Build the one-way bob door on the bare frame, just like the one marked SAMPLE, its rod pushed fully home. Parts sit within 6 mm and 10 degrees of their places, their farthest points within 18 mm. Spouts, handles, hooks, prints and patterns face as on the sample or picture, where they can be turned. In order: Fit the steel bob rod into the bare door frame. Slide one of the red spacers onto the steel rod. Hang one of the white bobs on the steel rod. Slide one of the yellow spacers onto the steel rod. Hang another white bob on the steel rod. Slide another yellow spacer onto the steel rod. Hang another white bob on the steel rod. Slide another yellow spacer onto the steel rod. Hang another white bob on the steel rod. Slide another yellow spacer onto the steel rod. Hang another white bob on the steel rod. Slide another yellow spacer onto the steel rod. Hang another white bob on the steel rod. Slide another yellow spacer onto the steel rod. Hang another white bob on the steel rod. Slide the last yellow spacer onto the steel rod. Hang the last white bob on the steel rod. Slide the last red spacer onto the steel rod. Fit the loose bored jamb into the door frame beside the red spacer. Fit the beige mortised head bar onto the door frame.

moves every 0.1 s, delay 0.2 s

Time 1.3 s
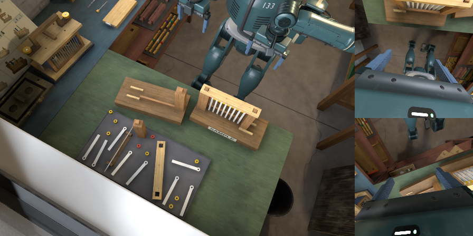C568 R519692434500600501581501441110e475649494 L583687387501600501419500559110e654644365

hold
B500499503
B501496510
B502493521
B504489532
B505485542
B506482551
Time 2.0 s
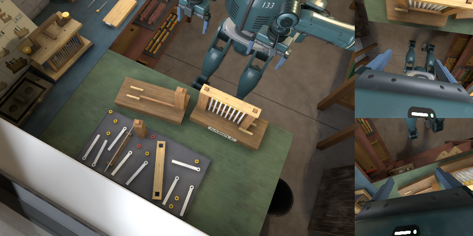C568 R519692431500600501584501445110e473649490 L585687387501600501417500555110e656644367

B506480558
B507477565
B508475571
B509474575
B510473578
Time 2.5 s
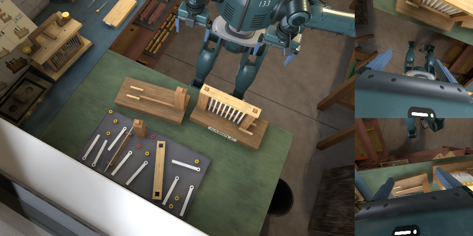C568 R519692418500600501593501464110e462649468 L593687389500600501407500536110e665644383

B510473579
B510473579
B509473578
B509474575
B508476570
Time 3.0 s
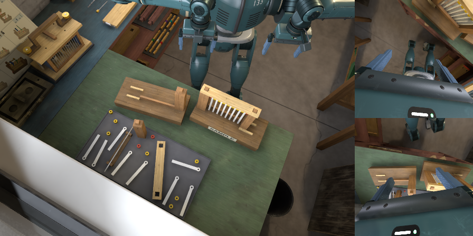C568 R523692401499600501600501493110e454649432 L602687394500600501400500507110e674644410

B508478564
B507480557
B505483549
B504486541
B503489531
